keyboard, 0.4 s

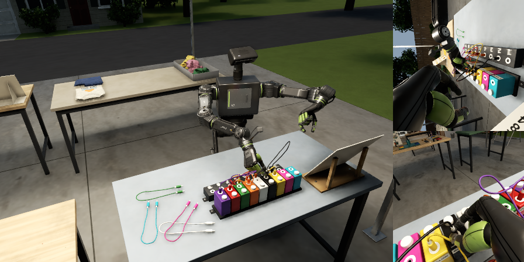R 300 808 1017, 64 73 -25, -38 1 -93, 0, tips 16 37 124, 16 58 125, 6 45 63, -10 43 56, -22 42 51. L 533 659 1153, -6 70 -71, 100 0 -7, 13, tips 15 -27 124, 15 -67 125, 6 -44 74, -10 -40 66, -22 -39 60. Base. Camera 935, -2 49 87, 100 4 0

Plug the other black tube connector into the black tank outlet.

R> f6 w1 x1 thumb 1 16 -10 index 4 -16 -10 L> x1
